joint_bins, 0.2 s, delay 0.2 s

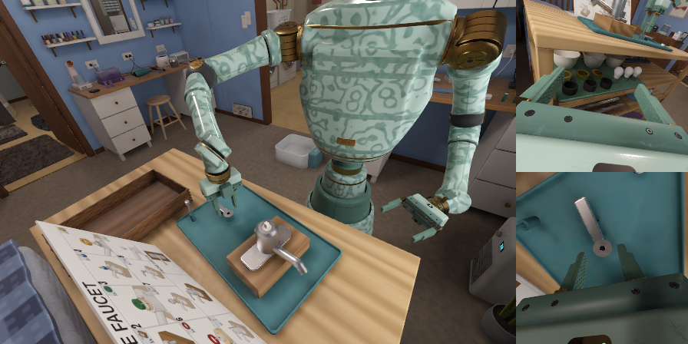R joints 85 45 -104 89 104 -80 8, 496 -268 56, 0 0 -100, -88 48 0, 47. L joints -32 18 1 92 -58 59 -148, 270 210 -26, 74 -67 -7, -67 -74 6, 110. Torso joints 352. Base. Camera 867 89 567, -67 -42 -61, -47 88 -8

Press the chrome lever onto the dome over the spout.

123 125 128 123 124 133 125 110 128 128 128 128 128 128 128 255 128 128 128 128
